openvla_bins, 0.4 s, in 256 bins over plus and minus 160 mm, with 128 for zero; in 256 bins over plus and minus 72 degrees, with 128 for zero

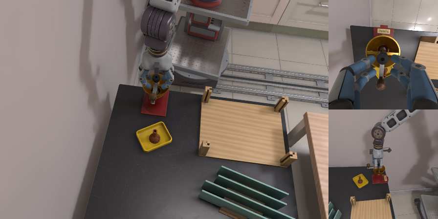R -27 -98 934, -5 52 85, 100 4 3, 34, tips 18 -25 147, 18 25 147, -18 25 147, -18 -25 146. Base. Camera 929, 6 -52 -85

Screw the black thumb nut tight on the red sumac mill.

138 125 130 132 87 62 68 128 128 128 128 128 128 128 128 128 128 128 128 128 128 128
